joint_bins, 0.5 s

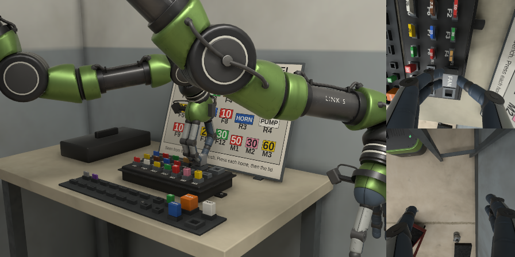R joints 34 37 41 -23 -111 -36, 491 -550 7, 0 0 -100, 100 0 0, 126, tips 0 -75 146, 12 74 147, -12 74 147. L joints -36 25 74 -23 -69 -139, 572 -97 76, -5 -1 -100, 100 3 -5, 20, tips 0 18 143, 12 -19 146, -12 -20 146. Torso joints 753. Base. Camera -225 -773 376, 73 64 -22, 66 -75 -1

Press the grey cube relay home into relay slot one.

128 128 128 128 128 128 255 128 128 128 128 128 128 128 128 128 128 128 126 128 130 129 11 128 128 128 128 128 128 128 128 128 128 128 128 128
